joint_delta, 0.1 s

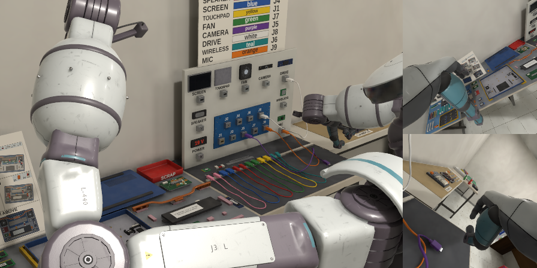R joints 118 60 -100 84 39 -108 109, 752 -649 89, -14 -36 -92, 3 -93 36, 10, tips 24 37 133, 26 80 136, 9 54 93. L joints 130 77 -56 110 86 -98 30, 608 461 481, 0 0 -100, -100 0 0, 119, tips 21 14 152, 30 -130 154, 6 -130 154. Torso joints 376. Base. Camera -397 959 887, 72 -58 -38, -63 -78 1

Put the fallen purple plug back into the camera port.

R476498537497541515561499t500501500m500500500 L501500501500500499500500 B500500500
